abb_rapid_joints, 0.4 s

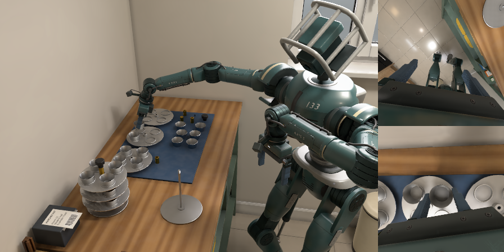R joints 81 69 -93 48 -88 60 8, 506 -671 72, 29 -17 -94, -46 -89 2, 53. L joints 109 42 -89 126 109 -93 84, 329 126 235, 0 0 -100, 0 -100 0, 110. Torso joints 418. Base. Camera 1015 917 1021, -38 -77 -51, -89 46 -4
T_ROB_R: MoveAbsJ [81.0,68.9,-93.1,48.2,-88.4,60.3,7.7], vmax, fine, tool0;
T_ROB_R: g_MoveTo 52.6;
T_ROB_L: MoveAbsJ [108.8,42.2,-89.1,125.8,109.3,-92.7,84.2], vmax, fine, tool0;
T_ROB_L: g_MoveTo 110.0;
Set_torso [417.9];
Set_base [0.0,0.0,0.0];

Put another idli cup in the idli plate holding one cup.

T_ROB_R: MoveAbsJ [78.4,68.1,-93.0,47.1,-87.1,57.8,7.1], vmax, fine, tool0;
T_ROB_R: g_MoveTo 43.4;
